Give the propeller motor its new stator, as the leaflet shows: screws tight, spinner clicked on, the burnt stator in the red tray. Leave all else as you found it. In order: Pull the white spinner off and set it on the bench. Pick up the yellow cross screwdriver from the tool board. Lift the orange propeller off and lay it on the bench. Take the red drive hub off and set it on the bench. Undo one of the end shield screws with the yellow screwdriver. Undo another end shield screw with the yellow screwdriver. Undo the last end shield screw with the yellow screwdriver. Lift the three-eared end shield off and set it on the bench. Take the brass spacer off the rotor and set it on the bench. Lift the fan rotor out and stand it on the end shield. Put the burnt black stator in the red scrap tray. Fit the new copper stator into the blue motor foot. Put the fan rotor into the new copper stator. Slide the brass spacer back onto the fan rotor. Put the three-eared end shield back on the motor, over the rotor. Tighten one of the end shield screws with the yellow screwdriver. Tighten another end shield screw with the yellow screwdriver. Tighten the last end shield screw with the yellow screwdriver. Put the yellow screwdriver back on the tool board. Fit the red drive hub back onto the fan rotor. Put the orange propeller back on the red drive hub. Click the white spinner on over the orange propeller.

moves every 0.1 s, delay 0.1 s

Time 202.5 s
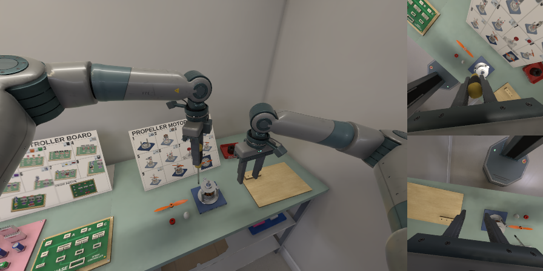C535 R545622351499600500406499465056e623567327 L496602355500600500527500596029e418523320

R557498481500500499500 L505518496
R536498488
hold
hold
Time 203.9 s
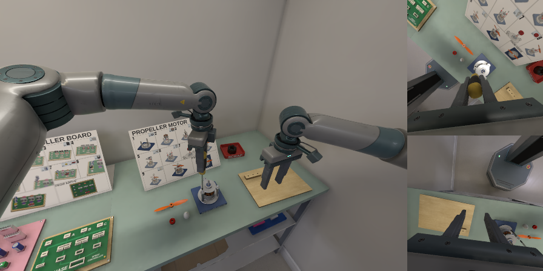C535 R563622345500600500406500465056e640563311 L499608354500600500527500596029e421527321

L500508499500464500500
L499509499
hold
hold
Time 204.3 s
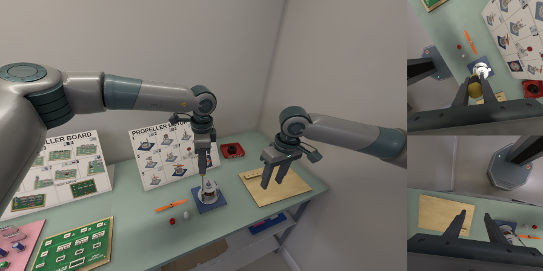C535 R563622345500600500406500465056e640563311 L499610354500600500494500600029e422526321

hold
L499502499
hold
hold
L499502499500523500500
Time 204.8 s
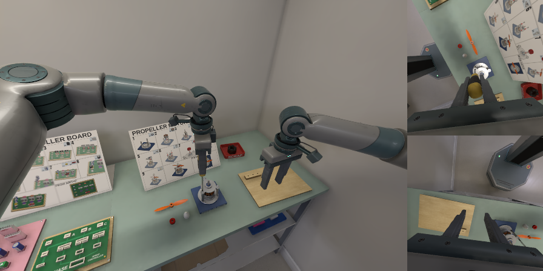C535 R563622345500600500406500465056e640563311 L499610354500600500492500600029e422526322

L499502499501546500500
L499502499501564500500
L499501499500571500500
L499501500500574500500
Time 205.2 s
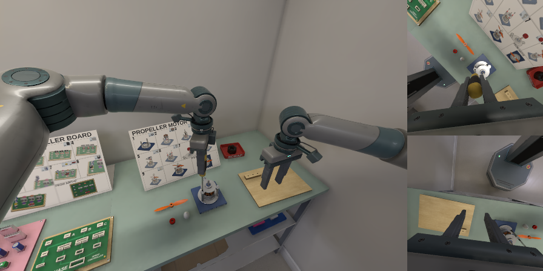C535 R563622345500600500406500465056e640563311 L499611354500600500528500596029e421529322

L499501500500575500500
L499501499500575500500
L499501499500575499500e499514503
L499501499501575499500
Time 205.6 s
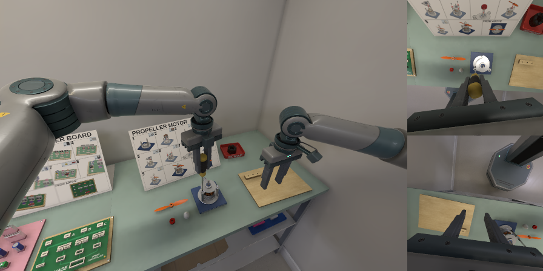C535 R563622345500600500406500465056e640563311 L499611354500600499589501545029e421534323

L499501499501575499500
L500501499501575500500
L500501499501575500500
L500501499501576500500
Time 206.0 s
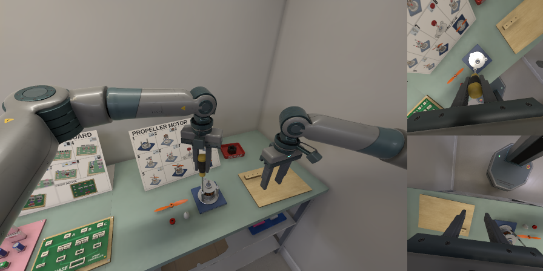C535 R563622345500600500406500465056e640563311 L499611354500600499594500466029e420537324

L500501499500576500500
L499501499500575500500
L499501498500575499500
L499501498501575499500
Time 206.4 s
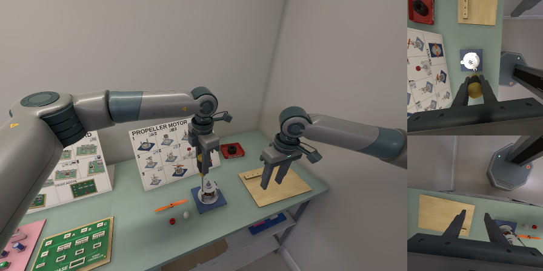C535 R563622345500600500406500465056e640563311 L500611354499600499539500408029e420540324

L499501498501575499500e499508501
L499501498500575500500
L499501498500576500500
L499501498500576500500
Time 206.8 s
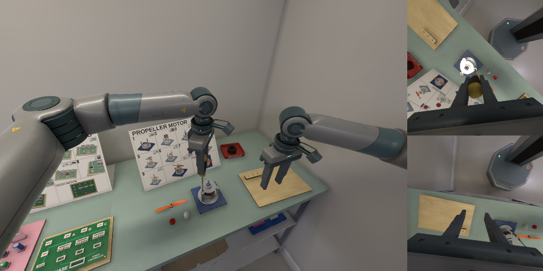C535 R563622345500600500406500465056e640563311 L499611354500600500459500409029e420543324

L499501498500576500500
L499501499500575500500
L499501499500571500500
L499498499500552500500
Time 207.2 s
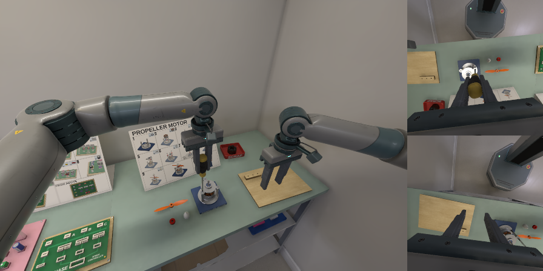C535 R563622345500600500406500465056e640564311 L499611354500600500405500469029e420545325

L499495498500527500500
L499494498500490500500
L499495498501459500500
L500497498501439500500e501492499
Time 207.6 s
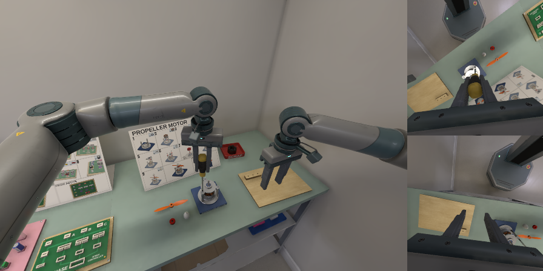C535 R563622345500600500406500465056e640563310 L499610354500600500400500507029e420546324

L500498499500430500500
L500498499500427499500
L500498500500425499500
L499499500500425500500
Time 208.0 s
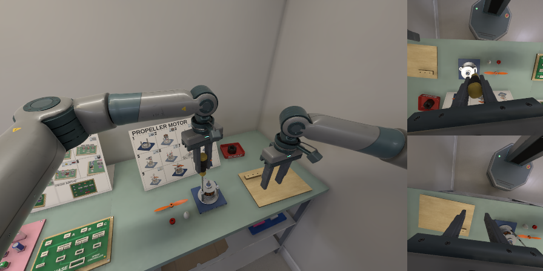C535 R563622345500600500406500465056e640563311 L500609354499600500420499440029e420543324

L499499499500425500500
L499499499500425500500
L499499499501424500500
L499499500501422500500
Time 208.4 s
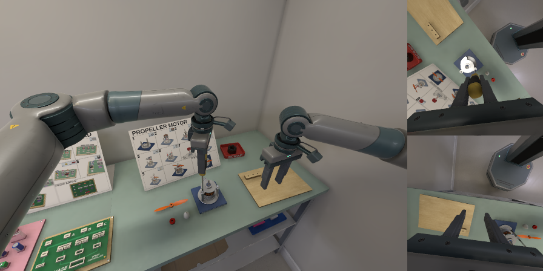C535 R563622345500600500406500465056e640563311 L500610354500600499491499400029e420541324

L499498499501421500500e503489499
L499498499500421500500
L499499499500421500500
L498499499500422500500
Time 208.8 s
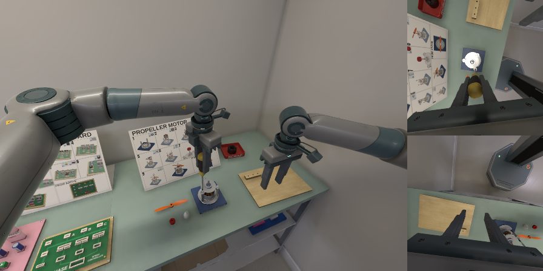C535 R563622345500600500406500465056e640563310 L500610354500600500570500428029e420537324

L498499499500422500500
L498499498500421500500
L498498498500421500500e502485497
L498498498500421500500
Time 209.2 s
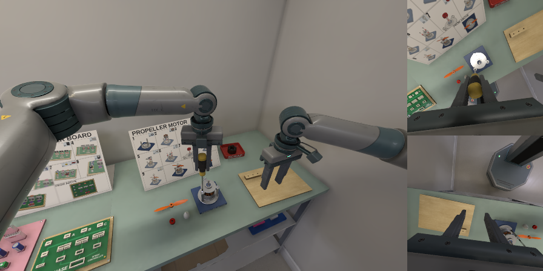C535 R563622345500600500406500465056e640563310 L499610354500600499600500507029e420534323

L498498498500421500500
L499499498500421500500
L499499498500421500500
L499501498500437501500
